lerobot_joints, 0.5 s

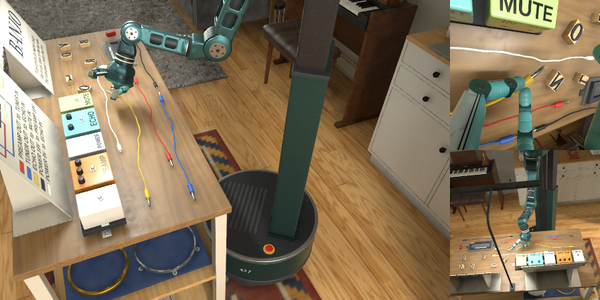R joints -19 13 94 21 -85 89, 523 145 891, 45 -19 -87, 18 -94 29, 63, tips 0 -9 148, 85 49 144, -11 7 150. Torso joints 754. Base. Camera -136 1138 1668, 19 -71 -68, -96 -26 1
{"j1.pos": -19.2, "j2.pos": 13.4, "j3.pos": 93.8, "j4.pos": 21.2, "j5.pos": -84.7, "j6.pos": 88.6, "grip.pos": 43, "thumb_x.pos": 0.0, "thumb_y.pos": -9.0, "thumb_z.pos": 148.4, "index_x.pos": 84.5, "index_y.pos": 48.8, "index_z.pos": 144.4, "middle_x.pos": -11.3, "middle_y.pos": 6.5, "middle_z.pos": 150.5, "t1.pos": 754.0, "forward.pos": 0.0, "left.pos": 0.0, "turn_left.pos": 0.0}

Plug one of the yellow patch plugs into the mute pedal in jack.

{"j1.pos": -15.0, "j2.pos": 15.1, "j3.pos": 93.4, "j4.pos": 27.0, "j5.pos": -104.7, "j6.pos": 51.7, "grip.pos": 52, "thumb_x.pos": 0.0, "thumb_y.pos": 15.4, "thumb_z.pos": 131.7, "index_x.pos": 84.9, "index_y.pos": 48.9, "index_z.pos": 144.3, "middle_x.pos": 23.3, "middle_y.pos": -13.7, "middle_z.pos": 118.1, "t1.pos": 754.0, "forward.pos": 0.0, "left.pos": 0.0, "turn_left.pos": 0.0}
